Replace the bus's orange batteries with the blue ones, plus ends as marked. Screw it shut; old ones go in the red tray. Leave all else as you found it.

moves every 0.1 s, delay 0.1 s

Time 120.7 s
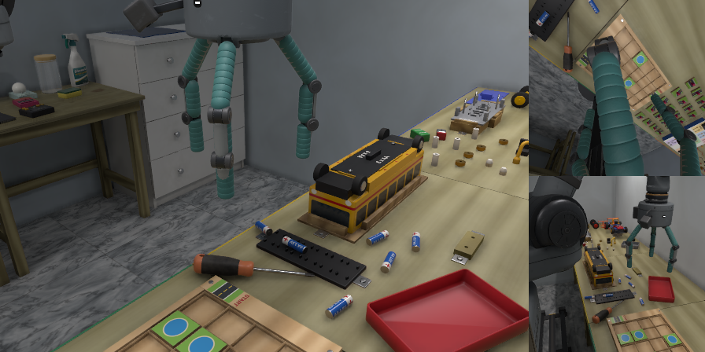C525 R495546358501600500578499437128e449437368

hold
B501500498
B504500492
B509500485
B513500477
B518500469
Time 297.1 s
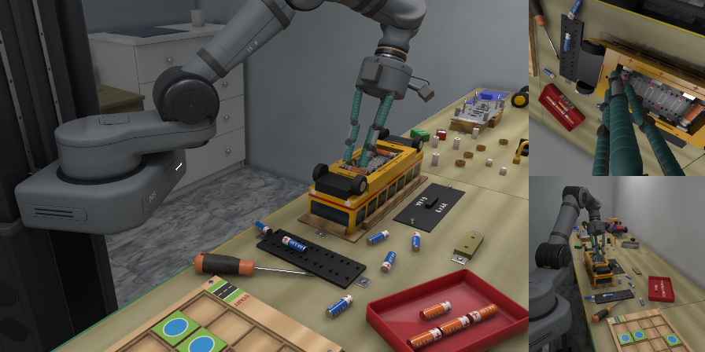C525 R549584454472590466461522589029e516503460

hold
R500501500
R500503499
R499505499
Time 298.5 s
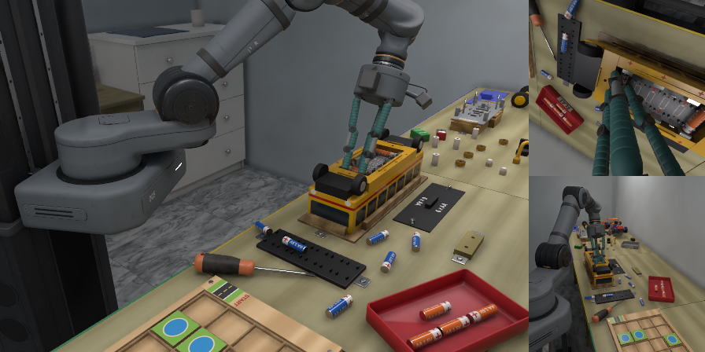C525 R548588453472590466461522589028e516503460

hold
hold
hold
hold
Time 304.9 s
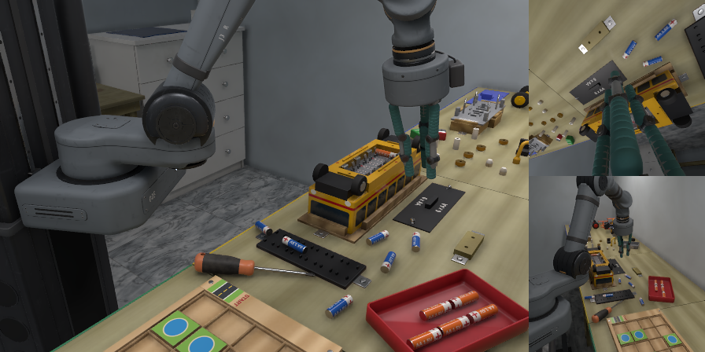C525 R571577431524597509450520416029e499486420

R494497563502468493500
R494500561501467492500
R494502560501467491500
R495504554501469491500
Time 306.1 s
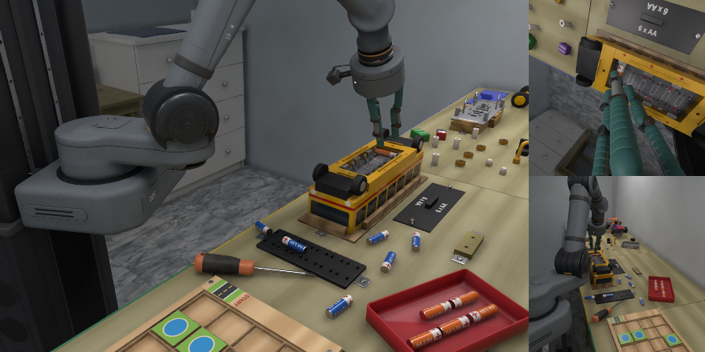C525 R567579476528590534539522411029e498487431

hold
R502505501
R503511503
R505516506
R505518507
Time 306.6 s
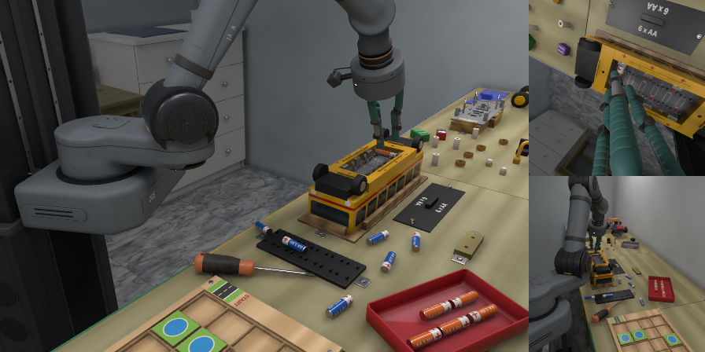C525 R568581476528590534539522411029e499487432

R505514506
R504510504
R503505504
R503502504
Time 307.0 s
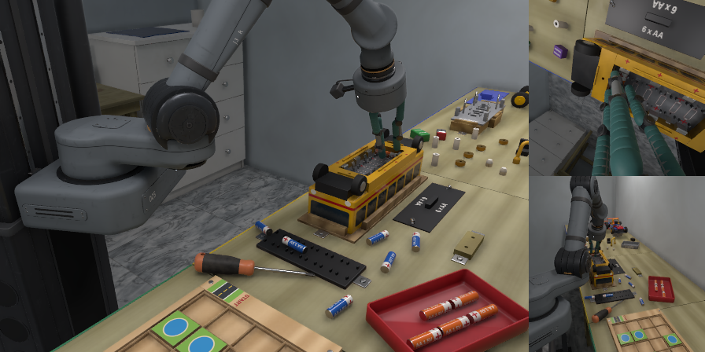C525 R570587479528590534539522411029e504490434

R503501504
R503501503
hold
hold
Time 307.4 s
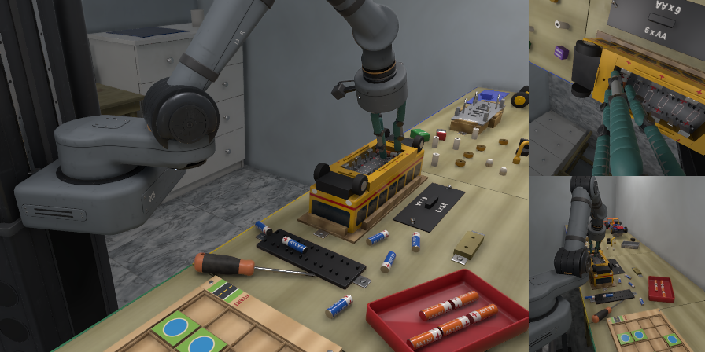C525 R571587480528590534539522411029e505491435

hold
R501501502
R502501503
R503500503
R503499504
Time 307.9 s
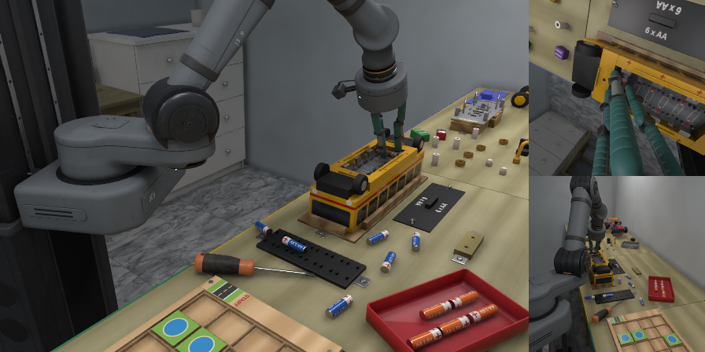C525 R571587480528590534539522410029e505491436

R503498504
R503496504
R503495504
R503495504
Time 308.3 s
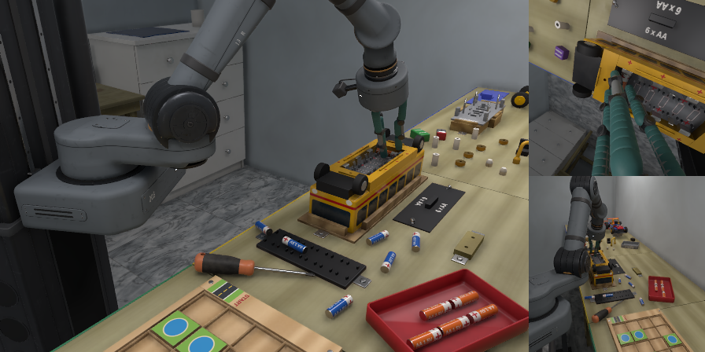C525 R571587480527590533539522410029e505491436

R503496505
R504497505
R503497505
R502498503
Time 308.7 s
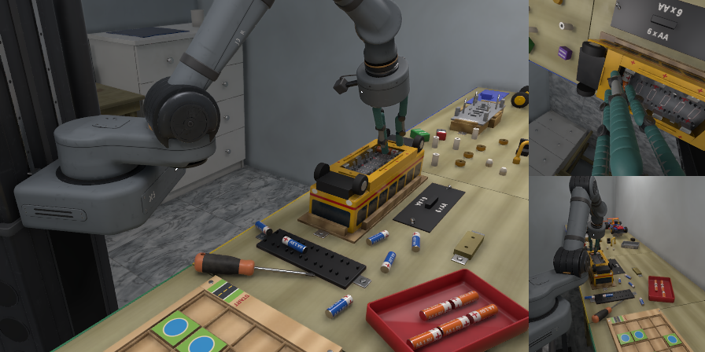C525 R572585481528590534539522410029e505491436

R500499500
R497499496
R495499494
R496498495
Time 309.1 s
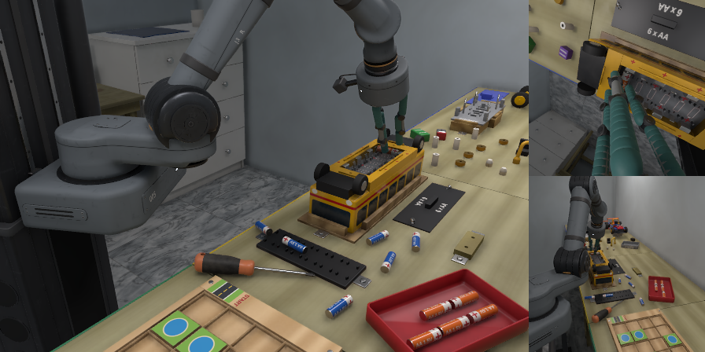C525 R571584481528590534539522411029e504490436

R498499497
hold
R500500500500500501500
R500500500
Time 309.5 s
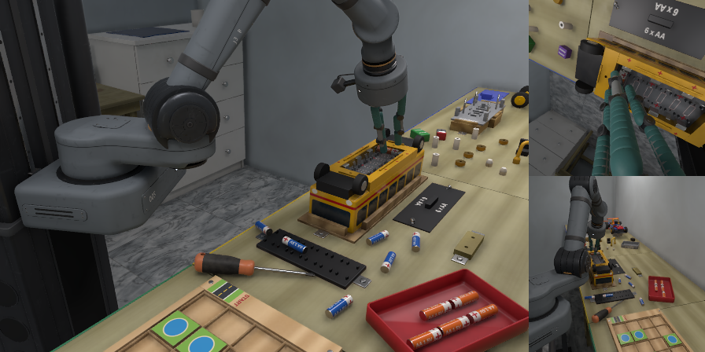C525 R571584479528590534539522411029e503490434

hold
hold
R500502500
R501504501
R502506502
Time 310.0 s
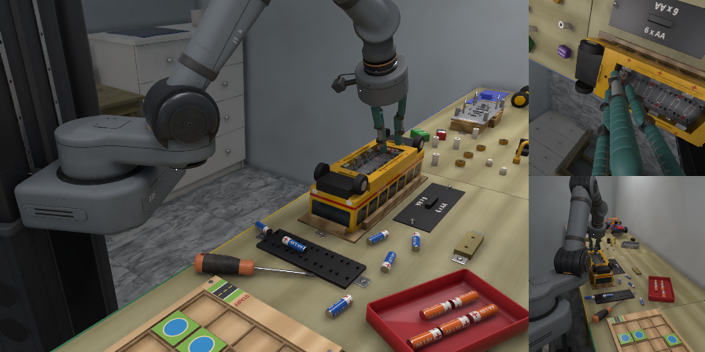C525 R571584479527590534539522411029e503490434

R503507503
R503506502
R502505501
hold
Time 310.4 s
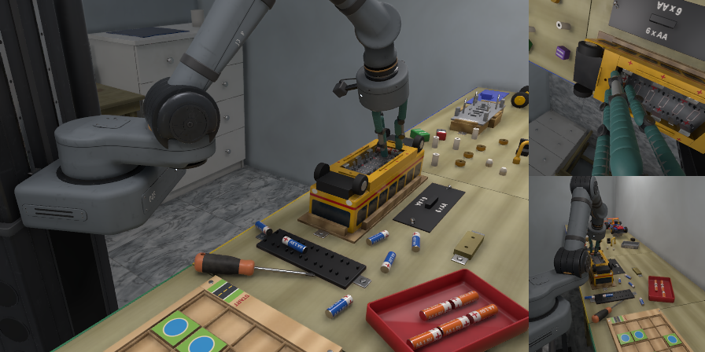C525 R572587480527590534539522411029e505491436

hold
hold
R500500500500500500472
hold
hold
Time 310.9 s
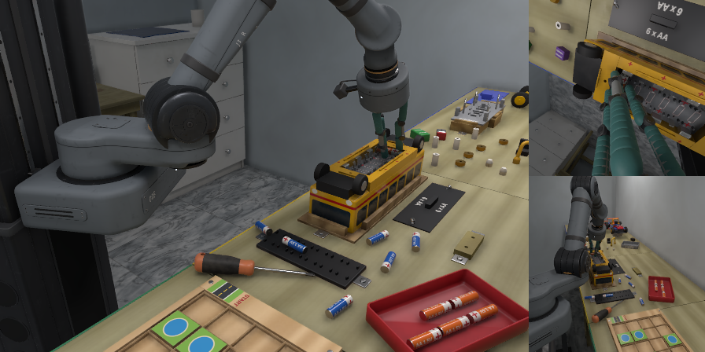C525 R572587480527590534539522411029e505491436

hold
hold
hold
hold
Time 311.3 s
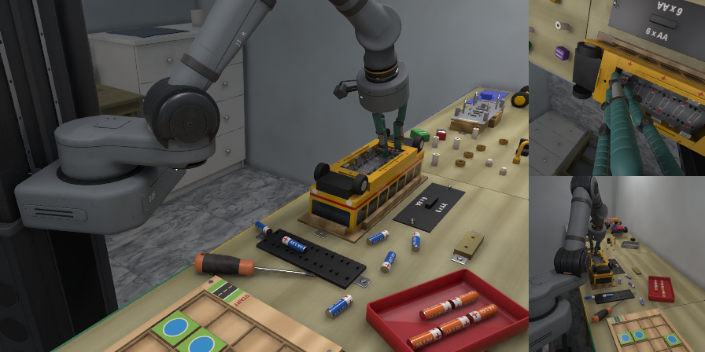C525 R572588480527590534539522411023e505491436

hold
hold
R500499501
R500497501
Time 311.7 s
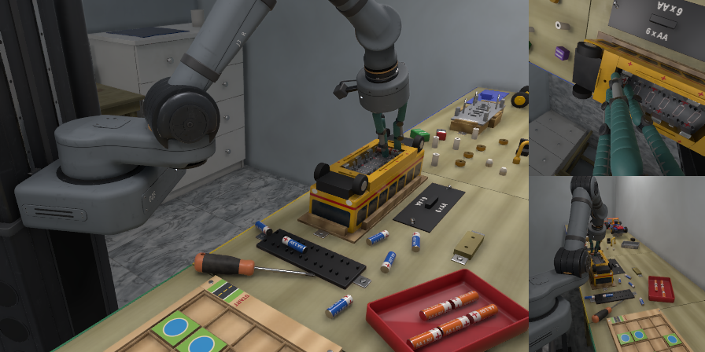C525 R572588480527590534539522411022e505491436

R500494501
R500490500
R500486500
R500485500
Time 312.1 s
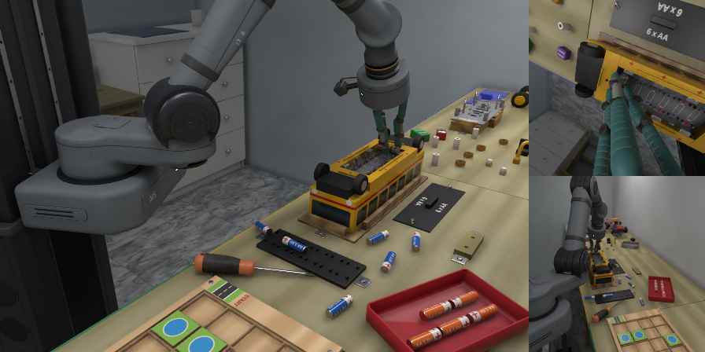C525 R572585480527590534539522411021e504490435

R500486500
R500489500
R500494500
hold
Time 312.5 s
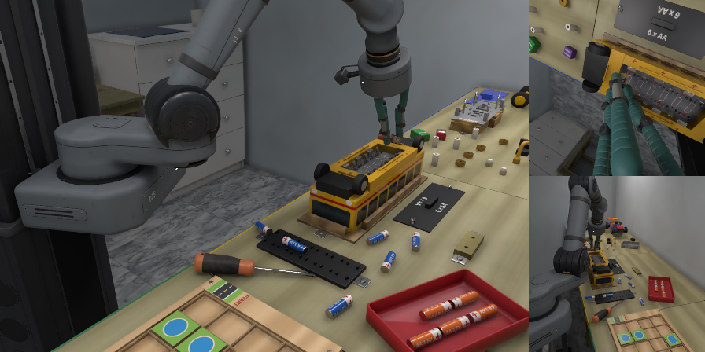C525 R572579480527590534539522411021e502489435

hold
R499499495500504501500
R498499487500510503500
R496498475500517506500
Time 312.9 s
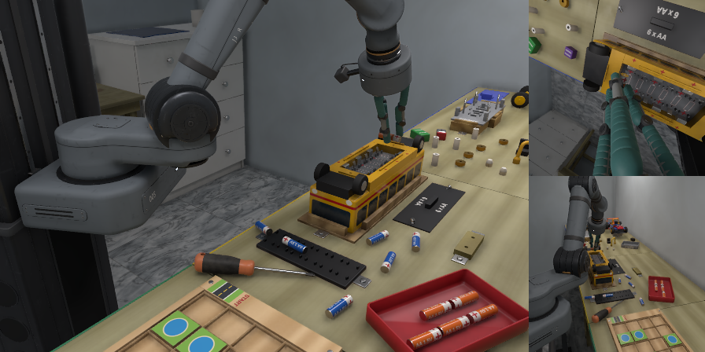C525 R572579480528590534537522410021e502489435

R493498462500522509500
R491498450500526510500
R490500442500528510500
R490502439500528510500
